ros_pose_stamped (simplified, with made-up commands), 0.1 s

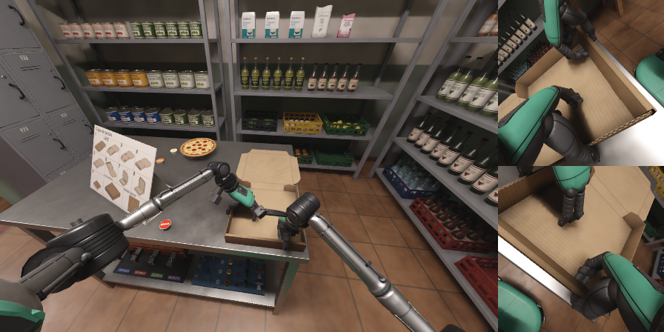R 397 -69 878, -35 -3 -94, 94 8 -35, 25, tips 16 28 123, 24 68 125, 7 68 124, -10 41 62, -21 40 56. L 493 90 875, 0 16 -99, -2 99 16, 86, tips 15 5 124, 24 -98 125, 6 -94 125, -10 -40 65, -21 -40 58. Base. Head 7 35. Camera 101 11 1418, 79 10 -61, 12 -99 0
right_pose: {position: {x: 0.3972, y: -0.0691, z: 0.8782}, orientation: {x: -0.667, y: -0.724, z: 0.131, w: 0.118}}
right_gripper: {position: 0.0248}
right_thumb: {thumb_x: 0.0156, thumb_y: 0.0284, thumb_z: 0.1233}
right_index: {index_x: 0.0238, index_y: 0.0683, index_z: 0.1251}
right_middle: {middle_x: 0.0067, middle_y: 0.0683, middle_z: 0.1243}
right_ring: {ring_x: -0.0098, ring_y: 0.0409, ring_z: 0.0624}
right_little: {little_x: -0.0215, little_y: 0.0398, little_z: 0.0564}
left_pose: {position: {x: 0.4926, y: 0.0896, z: 0.8746}, orientation: {x: 0.008, y: -0.997, z: -0.083, w: 0.001}}
left_gripper: {position: 0.0862}
left_thumb: {thumb_x: 0.0148, thumb_y: 0.0053, thumb_z: 0.1240}
left_index: {index_x: 0.0243, index_y: -0.0976, index_z: 0.1253}
left_middle: {middle_x: 0.0064, middle_y: -0.0943, middle_z: 0.1246}
left_ring: {ring_x: -0.0095, ring_y: -0.0405, ring_z: 0.0645}
left_little: {little_x: -0.0209, little_y: -0.0396, little_z: 0.0584}
base: {forward: 0.0000, left: 0.0000, turn_left: 0.000}
head: {pan: 0.120, tilt: 0.619}

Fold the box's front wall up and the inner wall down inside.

right_pose: {position: {x: 0.3936, y: -0.0695, z: 0.8735}, orientation: {x: -0.671, y: -0.728, z: 0.101, w: 0.093}}
right_gripper: {position: 0.0209}
right_thumb: {thumb_x: 0.0156, thumb_y: 0.0303, thumb_z: 0.1228}
right_index: {index_x: 0.0237, index_y: 0.0656, index_z: 0.1248}
right_middle: {middle_x: 0.0064, middle_y: 0.0673, middle_z: 0.1242}
right_ring: {ring_x: -0.0099, ring_y: 0.0408, ring_z: 0.0617}
right_little: {little_x: -0.0206, little_y: 0.0398, little_z: 0.0572}
left_pose: {position: {x: 0.4917, y: 0.0915, z: 0.8662}, orientation: {x: 0.008, y: -0.995, z: -0.098, w: 0.003}}
left_gripper: {position: 0.0849}
left_thumb: {thumb_x: 0.0146, thumb_y: 0.0032, thumb_z: 0.1247}
left_index: {index_x: 0.0240, index_y: -0.0964, index_z: 0.1258}
left_middle: {middle_x: 0.0063, middle_y: -0.0952, middle_z: 0.1251}
left_ring: {ring_x: -0.0095, ring_y: -0.0403, ring_z: 0.0639}
left_little: {little_x: -0.0211, little_y: -0.0396, little_z: 0.0581}
base: {forward: 0.0001, left: 0.0000, turn_left: 0.000}
